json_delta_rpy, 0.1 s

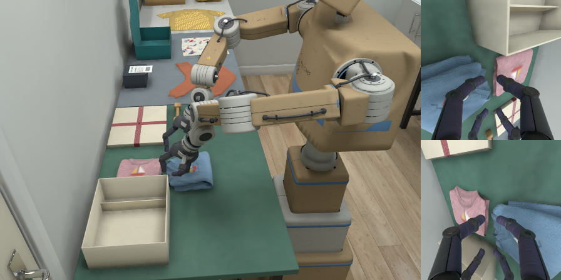R 524 -55 862, 49 17 -86, -87 0 -50, 20, tips 0 -19 146, 0 18 147. L 524 60 864, 50 -15 -85, 86 0 50, 21, tips 0 19 146, 0 -18 147. Base. Camera 392 987 1694, -1 -80 -60, -100 2 -1

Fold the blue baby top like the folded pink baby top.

{"right": {"position": {"x": -3.1, "y": -0.2, "z": 1.8}, "rotation": {"roll": 0.0, "pitch": 0.5, "yaw": 0.0}}, "left": {"position": {"x": -2.9, "y": 0.0, "z": 1.5}, "rotation": {"roll": 0.0, "pitch": 0.5, "yaw": 0.0}}}
